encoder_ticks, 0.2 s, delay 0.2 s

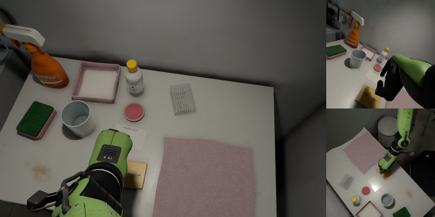R joints -41 139 125 -27 142, 500 -263 136, 9 10 -99, 100 2 9, 5, tips 17 32 107, 18 61 108, 6 44 75, -10 40 66. Torso joints 595. Camera 363 -402 677, 45 8 -89, 17 -99 -1
1578,3634,3475,1737,3666,5,17,32,107,18,61,108,6,44,75,-10,40,66,595

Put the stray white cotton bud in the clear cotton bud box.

1587,3627,3477,1740,3660,4,17,32,107,18,61,108,6,44,74,-10,40,66,547
